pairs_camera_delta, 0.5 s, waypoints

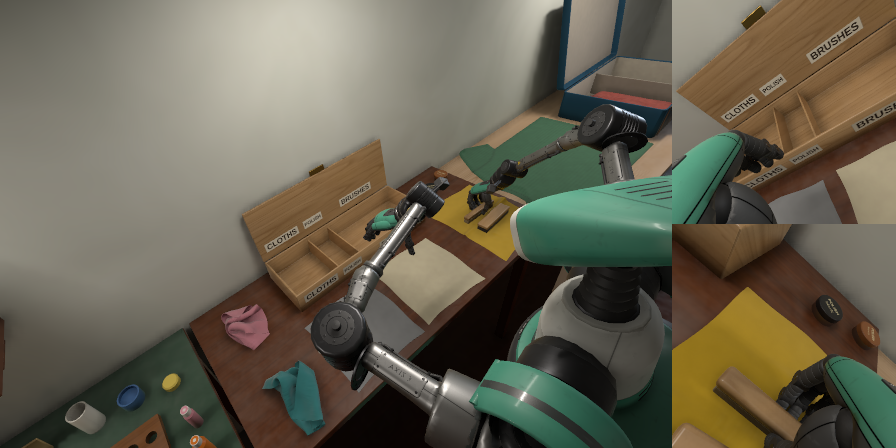R 535 -52 1276, 22 78 58, -64 -34 69, 17, tips 16 32 124, 21 65 125, 4 64 125, -13 62 122, -28 62 109. L 152 47 916, 15 75 65, 71 37 -60, 96, tips 15 12 123, 21 -106 124, 4 -106 125, -13 -107 122, -28 -104 102. Base. Camera 1692, -15 -75 -65

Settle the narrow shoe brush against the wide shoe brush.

R: position x=+0 y=-1 z=+0 grip=-15 thumb thumb_x=+0 thumb_y=+9 thumb_z=-2 index index_x=+0 index_y=-6 index_z=-2 middle middle_x=+0 middle_y=-1 middle_z=+0 ring ring_x=+0 ring_y=-2 ring_z=-1 little little_x=+0 little_y=-1 little_z=+0
